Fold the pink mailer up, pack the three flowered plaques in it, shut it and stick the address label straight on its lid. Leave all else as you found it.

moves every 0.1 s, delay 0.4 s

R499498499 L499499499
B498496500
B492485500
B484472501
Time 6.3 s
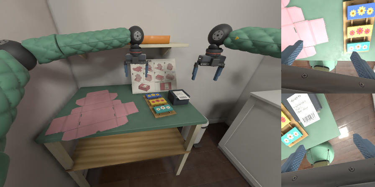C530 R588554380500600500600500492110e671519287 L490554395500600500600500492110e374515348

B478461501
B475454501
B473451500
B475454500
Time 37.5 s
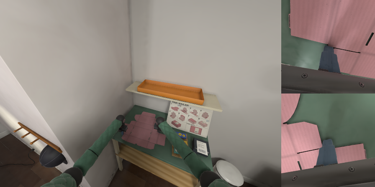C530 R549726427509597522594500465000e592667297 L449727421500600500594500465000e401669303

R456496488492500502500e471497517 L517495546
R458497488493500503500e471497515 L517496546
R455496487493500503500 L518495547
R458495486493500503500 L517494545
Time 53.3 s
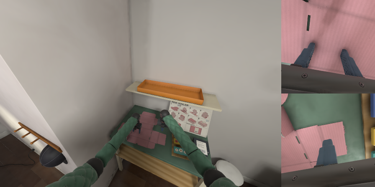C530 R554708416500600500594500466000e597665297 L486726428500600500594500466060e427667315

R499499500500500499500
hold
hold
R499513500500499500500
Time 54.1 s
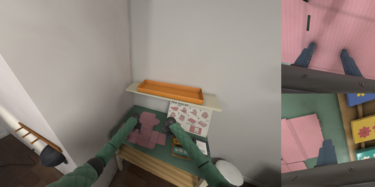C530 R564715403500600500594500466000e606670284 L486726428500600500594500466060e427666316

R499507499
R496503501
R494500502
R494499502
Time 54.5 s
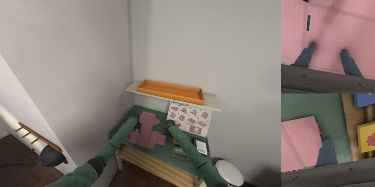C530 R564725403500600500594500467000e604671283 L486726428500600500594500466060e427666316

R496497501
R497492500
R496486500
R493480501e500495509
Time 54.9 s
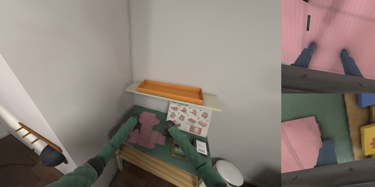C530 R563727404500600500594500467000e603671284 L485726428500600500594500466060e427666316

R490478502
R486478504
R482480505
R478484507
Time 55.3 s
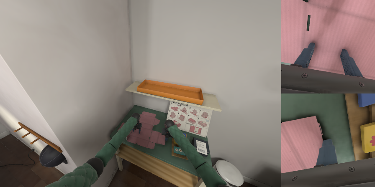C530 R562724404501600500594499466000e603671285 L485726428500600500594500466060e427666316

R476489508
R475494508
R477499507
R482499506
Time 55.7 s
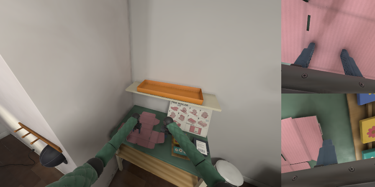C530 R558714406501600499594499466000e602669289 L485726428500600500594500466060e426666316

R485497501
R493488482
R498480461
R489484453
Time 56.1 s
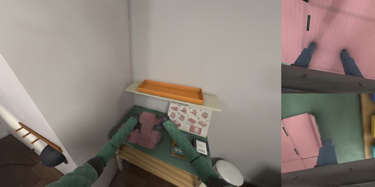C530 R549712409501600500594499466000e597669293 L486726428500600500594500466060e427666316

R474496457
R469516469
R473529478
R485522489
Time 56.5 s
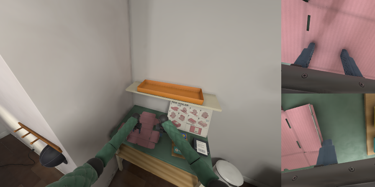C530 R547708401500600500594500466000e599671287 L486726428500600500594500466060e427666315

hold
R500500500
R500499499
hold
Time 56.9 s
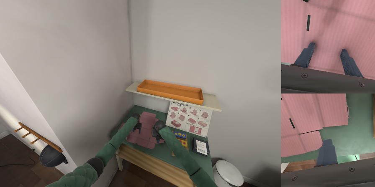C530 R536713388500600500594500467000e596677279 L486726428500600500594500466060e427666316

hold
hold
hold
R500499499
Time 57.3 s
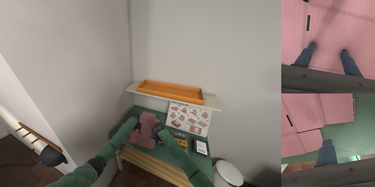C530 R535715387500600500594500467000e595678277 L486726428500600500594500466060e427666316

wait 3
R498513500
R497526500500501500500e495501501
R497525500
R499516500
R499510499
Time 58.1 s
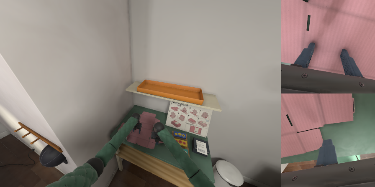C530 R535716387500600500594500467000e595678277 L486726428500600500594500466060e427666316

R499508499
R496504501
R494500502
R494499502
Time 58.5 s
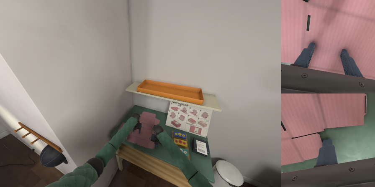C530 R534725387500600500594500466000e594678276 L486726428500600500594500466060e427666316

R496497501
R497492501
R496487501
R494483502
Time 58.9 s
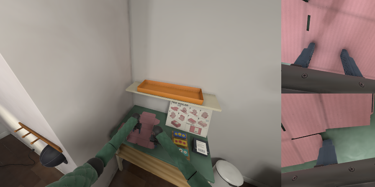C530 R533727388500600500594500466000e593679277 L486726428500600500594500466060e427666316

R491481503
R487481504
R484483505
R481487506
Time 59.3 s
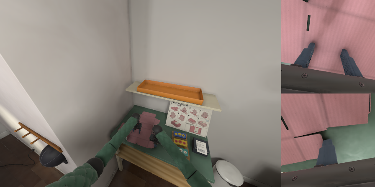C530 R532724388501600499594499466000e592678278 L485726428500600500594500466060e427666316

R477491508
R472493510502500504500
R470495510503500506500
R472501509503500508500
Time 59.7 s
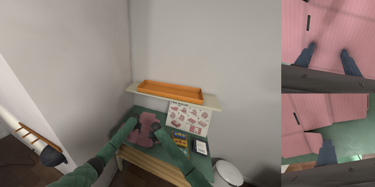C530 R529716390501600499594499466000e590678281 L485726429500600500594500466060e427666317

R475509508503500509500
R476516507503500509500
R480520506503500507500
R486522504502500504500e491501501
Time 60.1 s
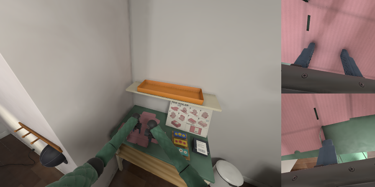C530 R518713393496600501594505466000e584677284 L486726428500600500594500466060e428666316

R492520503e494499503
R496511501
R499499500
R501481499
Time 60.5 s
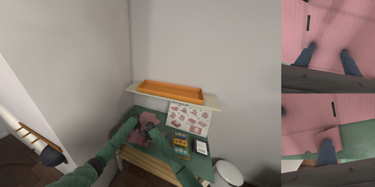C530 R509721396485599505593516466000e577679283 L486726428500600500594500466060e427666316

R503465498
R505458494500500499500
R506461489500500498522
R507473484504500495500
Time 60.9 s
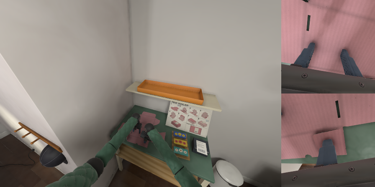C530 R507724397484599505593517466000e576679283 L486726428500600500594500466060e427666316

R509488480509501493500
R510499474511501491500
R509504472511500491500
R507504481507500494500
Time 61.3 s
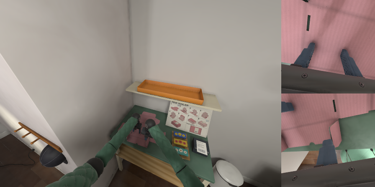C530 R509708394486599506593515467008e579679284 L486726428500600500594500466060e427666316

R502501493
hold
R499500500500500500500
R500501500
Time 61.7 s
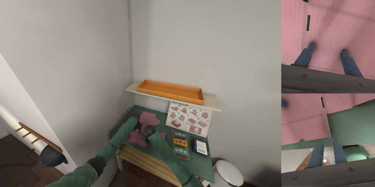C530 R513708384498598522594509468022e587681274 L486726428500600500594500466060e427666316

R500512502
R500522504e499499503
R500524504
R500517504
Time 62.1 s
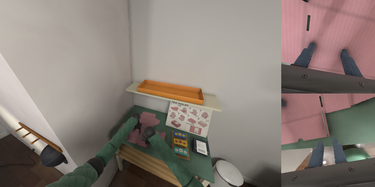C530 R513708383499597522594508468022e588682273 L486726428500600500594500466060e427666316

R500509502
hold
hold
R500499499500500500478
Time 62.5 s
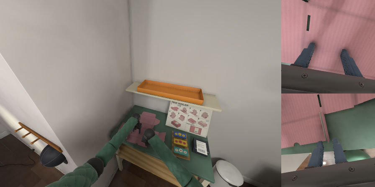C530 R513716385499598522594508468022e588682273 L486726428500600500594500466060e427666316

hold
hold
hold
R500498500
R500495502
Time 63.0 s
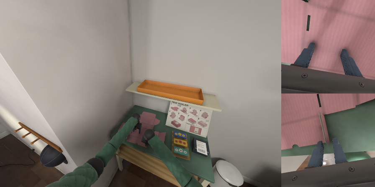C530 R513718386499598522594508468022e587682272 L486726428500600500594500466060e427666316

R501491505
R502487510500499500500
R503485514499499501500
R504484517497500502500
